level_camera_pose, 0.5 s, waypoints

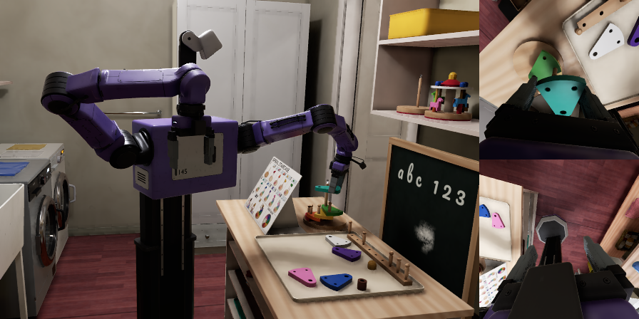R -120 246 1124, 0 100 0, -81 0 -59, 94. L 439 504 1851, -15 98 8, -51 0 -86, 82. Base. Camera 1505, 1 21 98, 100 -3 0
R470562531500600500419500441094 L610626713485598508449500414082 B500500500

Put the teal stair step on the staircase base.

L620613728489598513424500435072
